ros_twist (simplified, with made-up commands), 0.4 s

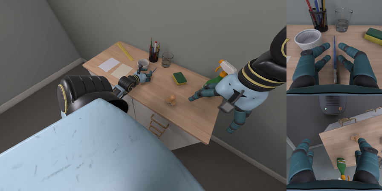R 348 20 262, 0 0 -100, 0 100 0, 112, tips 19 -66 131, 19 66 131, -19 66 131, -19 -66 131. L 433 430 49, 89 24 -38, 27 -96 0, 19, tips 19 17 132, 19 -17 131, -19 -17 131, -19 17 131. Camera 96 56 544, 34 42 -84, 78 -63 0

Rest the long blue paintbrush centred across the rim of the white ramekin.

right_twist: {linear: {x: 0.000, y: 0.000, z: 0.000}, angular: {x: 0.00, y: 0.00, z: 0.00}}
right_gripper: {position: 0.112}
right_thumb: {thumb_x: 0.000, thumb_y: 0.000, thumb_z: 0.000}
right_index: {index_x: 0.000, index_y: 0.000, index_z: 0.000}
right_middle: {middle_x: 0.000, middle_y: 0.000, middle_z: 0.000}
right_ring: {ring_x: 0.000, ring_y: 0.000, ring_z: 0.000}
left_twist: {linear: {x: 0.002, y: -0.005, z: -0.023}, angular: {x: -0.02, y: -0.01, z: 0.00}}
left_gripper: {position: 0.018}
left_thumb: {thumb_x: 0.000, thumb_y: 0.000, thumb_z: 0.000}
left_index: {index_x: 0.000, index_y: 0.000, index_z: 0.000}
left_middle: {middle_x: 0.000, middle_y: 0.000, middle_z: 0.000}
left_ring: {ring_x: 0.000, ring_y: 0.000, ring_z: 0.000}
